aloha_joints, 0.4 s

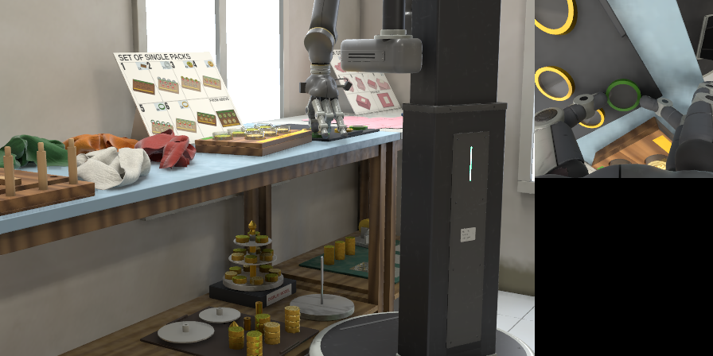R joints -2 38 7 133 -37 10 -130, 440 51 23, 4 -1 -100, -98 18 -4, 51, tips 0 -39 163, 30 121 160, 0 36 163, -30 125 157. Torso joints 794. Base. Camera -1518 1248 277, 87 -45 -17, -46 -89 -1
[-0.036, 0.666, 0.116, 2.314, -0.650, 0.178, -2.276, 0.34, 0.000, -0.039, 0.163, 0.030, 0.121, 0.160, 0.000, 0.036, 0.163, -0.030, 0.125, 0.157, 0.794, 0.000, 0.000, 0.000]

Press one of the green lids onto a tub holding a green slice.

[-0.046, 0.675, 0.106, 2.311, -0.650, 0.168, -2.268, 0.22, 0.000, -0.035, 0.158, 0.030, 0.125, 0.156, 0.000, 0.032, 0.160, -0.030, 0.125, 0.157, 0.794, 0.000, 0.000, 0.000]
